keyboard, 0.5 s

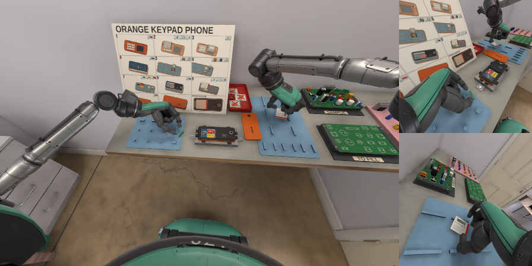R 320 402 405, 17 98 2, 90 -15 -41, 27, tips 16 18 106, 16 77 107, 6 43 75, -10 40 66, -22 39 60. L -89 398 319, 51 80 -31, -53 1 -85, 10, tips 15 -29 124, 15 -64 125, 6 -44 74, -10 -40 66, -21 -39 60. Base. Head 5 46. Camera 429, -1 80 60, 100 1 0

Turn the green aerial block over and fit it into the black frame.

L> d11 f11 s4 k1 e1 l1
